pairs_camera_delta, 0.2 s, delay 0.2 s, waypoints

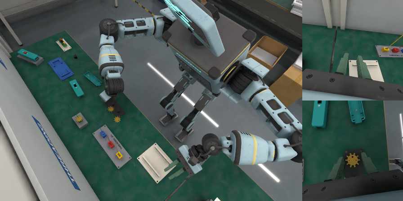R -253 -22 1027, -41 22 89, 63 -63 45, 47. L 76 298 741, -75 63 23, -49 -75 44, 24. Base. Camera 1702, 6 -53 -85

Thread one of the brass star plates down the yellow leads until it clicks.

R: position x=+0 y=+0 z=+1 rotation rx=+3.4 ry=-10.6 rz=-9.4 | L: position x=+0 y=+0 z=+0 rotation rx=+0.0 ry=-0.1 rz=-0.2 | base forward=+0 left=+0 turn_left=+0.0
